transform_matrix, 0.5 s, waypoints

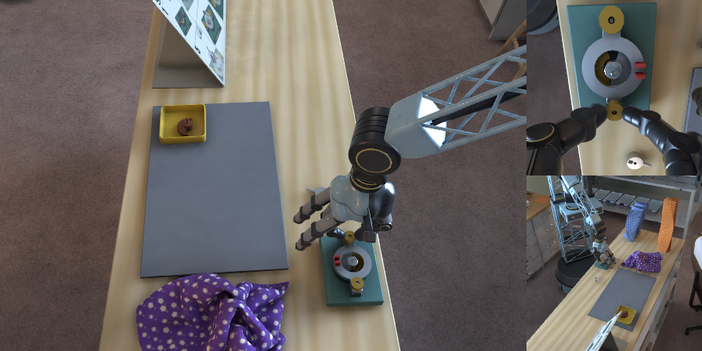R 725 -45 70, 0 0 -100, 85 53 0, 17, tips 0 -20 175, 30 99 174, 0 20 178, -30 103 173. Camera 584 498 952, 33 -51 -80, -83 -56 2
matrix: -0.532 0.847 0.001 0.725 0.847 0.532 -0.001 -0.045 -0.001 0.000 -1.000 0.070; gripper: 0.017; thumb: 0.000 -0.020 0.175; index: 0.030 0.099 0.174; middle: 0.000 0.020 0.178; ring: -0.030 0.103 0.173

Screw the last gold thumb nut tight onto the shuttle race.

matrix: 0.407 0.914 -0.001 0.724 0.914 -0.407 0.002 -0.045 0.002 -0.001 -1.000 0.071; gripper: 0.002; thumb: 0.000 -0.007 0.169; index: 0.030 0.095 0.176; middle: 0.000 -0.004 0.169; ring: -0.030 0.097 0.176
